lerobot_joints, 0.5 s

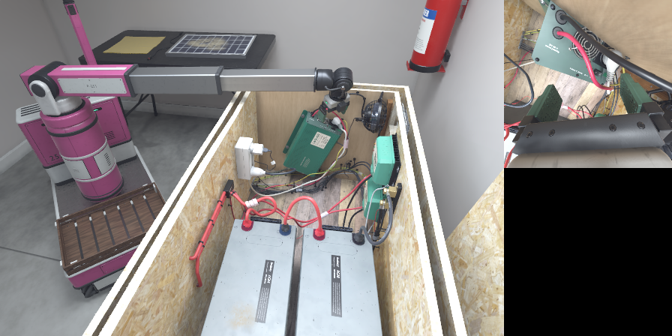R joints -50 92 353 342 17 -98 -124, 674 970 426, -29 9 -95, 8 99 7, 94. Camera 1542 114 1138, -68 36 -64, 50 86 -5
{"j1.pos": -50.4, "j2.pos": 91.5, "j3.pos": 352.6, "j4.pos": 342.2, "j5.pos": 16.5, "j6.pos": -97.8, "j7.pos": -124.5, "grip.pos": 100}

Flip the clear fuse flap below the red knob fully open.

{"j1.pos": -51.7, "j2.pos": 89.8, "j3.pos": 355.9, "j4.pos": 345.6, "j5.pos": 11.3, "j6.pos": -96.2, "j7.pos": -123.8, "grip.pos": 100}
